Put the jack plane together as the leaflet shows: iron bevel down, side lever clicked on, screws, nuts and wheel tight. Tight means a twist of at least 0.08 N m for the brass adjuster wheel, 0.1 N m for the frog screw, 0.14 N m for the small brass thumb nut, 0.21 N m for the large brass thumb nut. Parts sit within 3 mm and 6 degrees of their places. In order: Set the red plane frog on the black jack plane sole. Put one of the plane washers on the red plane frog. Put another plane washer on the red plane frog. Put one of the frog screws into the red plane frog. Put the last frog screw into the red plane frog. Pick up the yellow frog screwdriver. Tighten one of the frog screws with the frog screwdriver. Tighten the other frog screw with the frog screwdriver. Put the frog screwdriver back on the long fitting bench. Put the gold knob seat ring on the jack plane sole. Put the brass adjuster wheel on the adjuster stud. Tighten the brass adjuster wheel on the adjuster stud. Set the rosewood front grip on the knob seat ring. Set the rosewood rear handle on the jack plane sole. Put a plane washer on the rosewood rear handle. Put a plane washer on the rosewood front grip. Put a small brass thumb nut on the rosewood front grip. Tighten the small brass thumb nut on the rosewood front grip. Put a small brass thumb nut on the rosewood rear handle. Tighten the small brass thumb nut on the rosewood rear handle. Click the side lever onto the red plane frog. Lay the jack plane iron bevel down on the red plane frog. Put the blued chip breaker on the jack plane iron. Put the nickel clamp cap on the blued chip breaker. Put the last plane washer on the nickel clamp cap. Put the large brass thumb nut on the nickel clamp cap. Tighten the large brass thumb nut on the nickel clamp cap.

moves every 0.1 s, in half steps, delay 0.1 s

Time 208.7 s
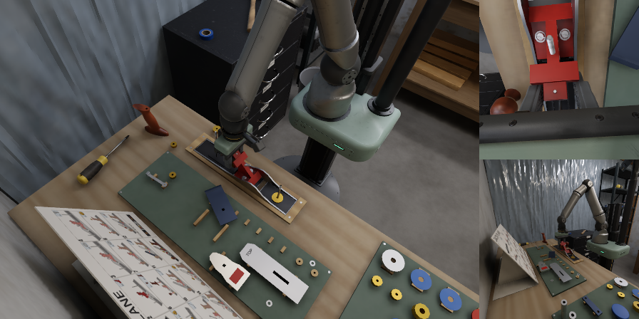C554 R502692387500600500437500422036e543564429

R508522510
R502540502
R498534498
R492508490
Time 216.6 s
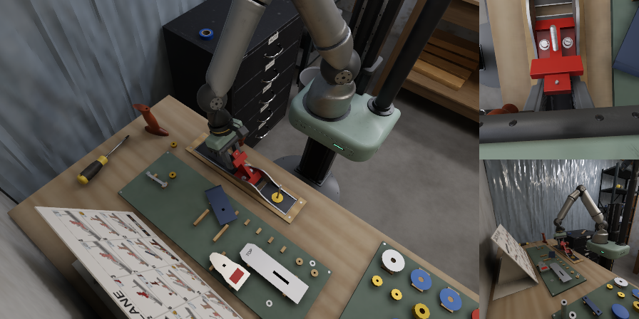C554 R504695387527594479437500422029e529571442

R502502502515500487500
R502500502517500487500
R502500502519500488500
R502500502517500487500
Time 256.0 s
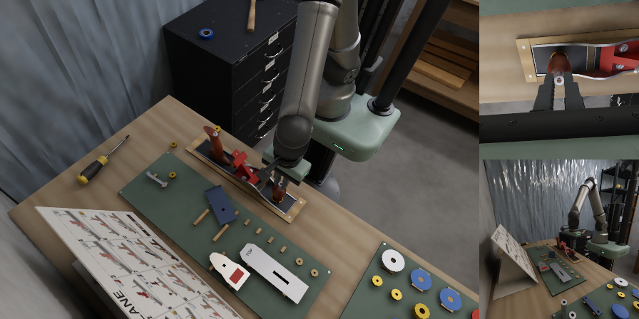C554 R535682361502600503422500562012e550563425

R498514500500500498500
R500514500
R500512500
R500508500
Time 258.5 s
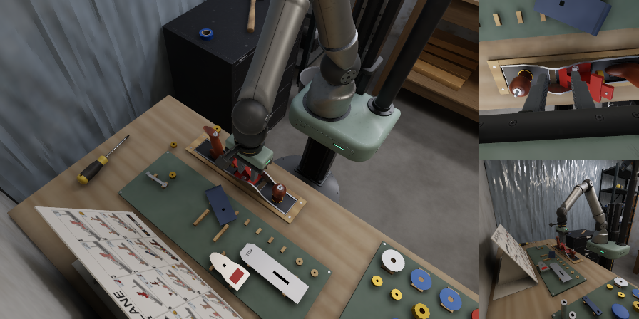C554 R509677366502600502422500562030e544564429

R399510521e446526511
R401510522500500502500e446528513
R401510524
R401510522498500502500
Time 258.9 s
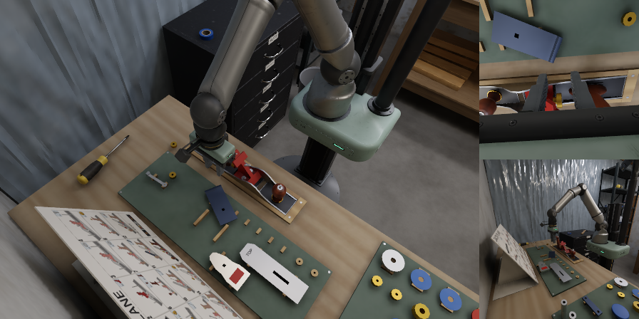C554 R487679371502600502422500562030e532570432

R399512521
R401512522500500502500
R406516519499500504500
R429534515
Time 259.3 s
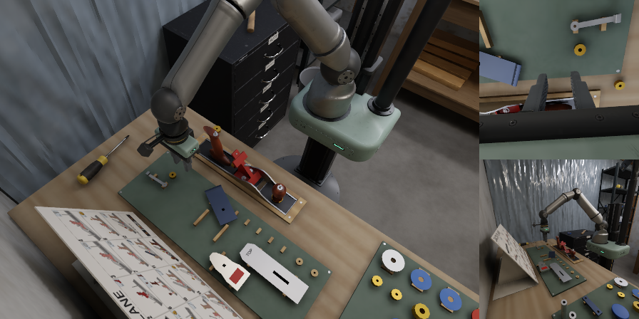C554 R465681376501600501422500562030e520578433

R457550509
R481542502
R496524501
R502510500
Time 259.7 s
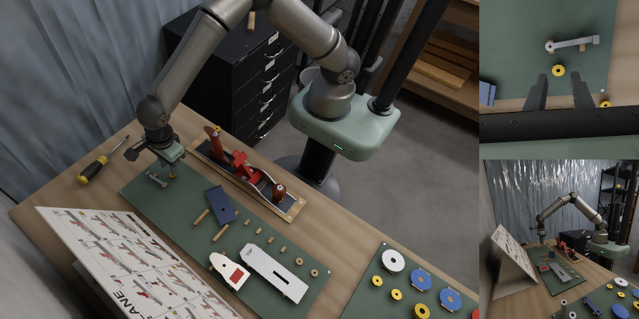C554 R456690378500600500422500562030e513586432

hold
R500500500
hold
R500504500
R502518500
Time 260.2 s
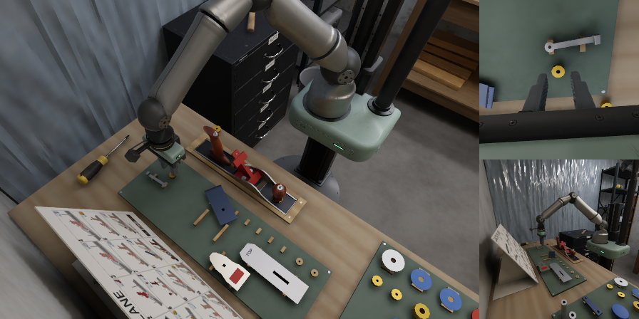C554 R456691378500600500422500562030e513586432

R502534500e485516501
R502536500
R502528500
R502518498
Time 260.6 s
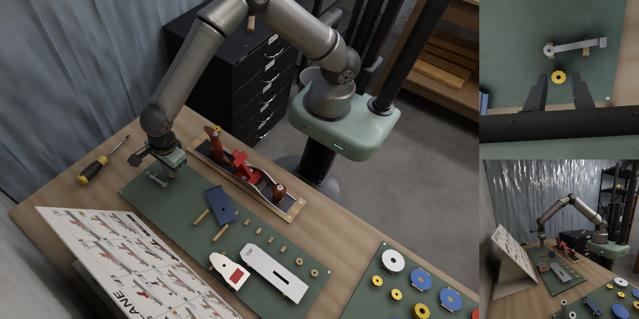C554 R457697378500600500422500562030e510589432

R500514500
hold
hold
R500500500500500500469
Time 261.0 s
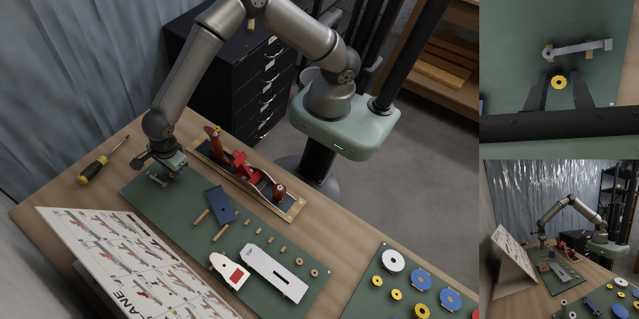C554 R457700378500600500422500562030e509590431

hold
hold
hold
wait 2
R500470498
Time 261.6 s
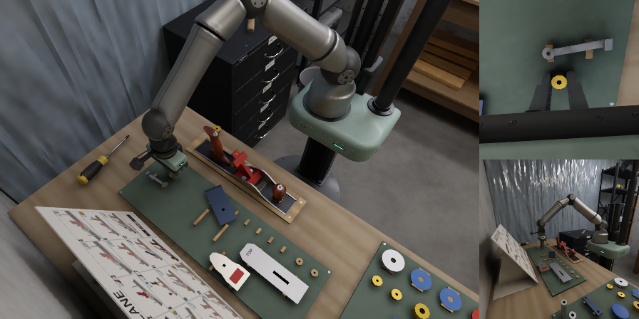C554 R457700378500600500422500562019e509590431

R509444498
R541442492
R573456485
R590466481
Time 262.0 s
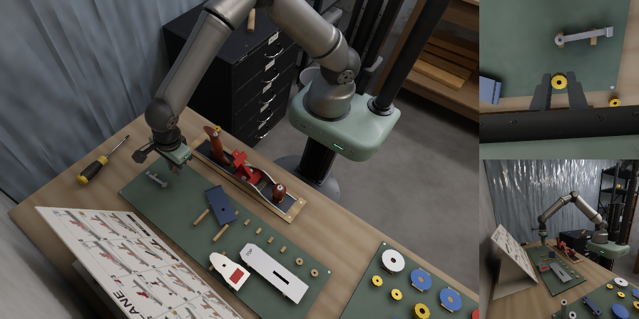C554 R463690377500600500422500562019e514584432

R594474481
R594476479
R594476479e551464501
R594476479e551466503
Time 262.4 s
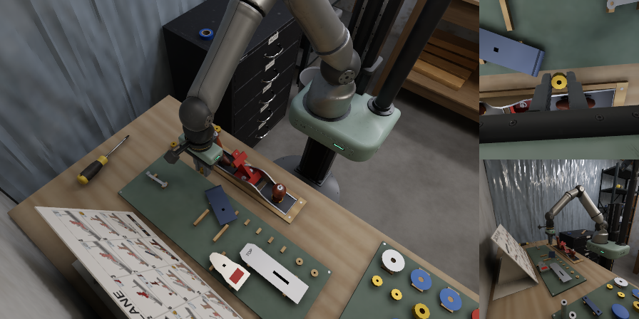C554 R484684372499600500422499562019e527573431

R594476481
R596476480
R596476482
R594476481
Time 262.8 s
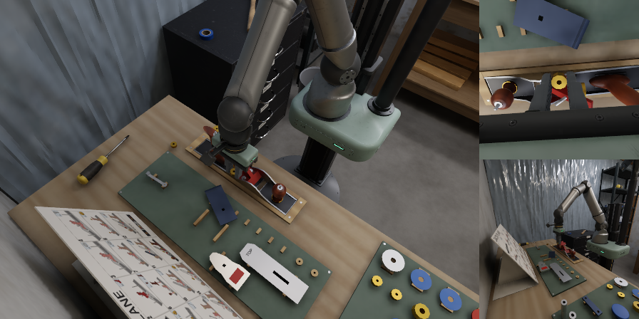C554 R506678368500600500422499562019e539566431

R594476479
R594478479
R590484481
R568510486
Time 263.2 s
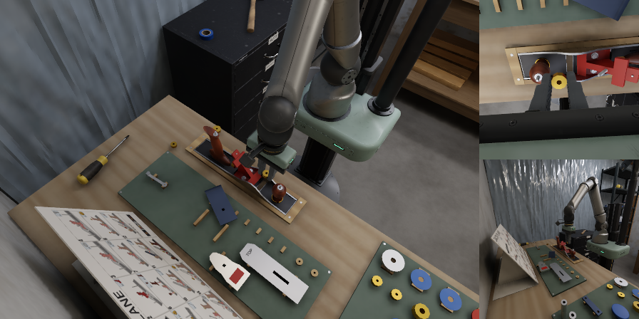C554 R527673363499600500422499562019e552561430

R541536490
R519536496
R506522499
R500512500
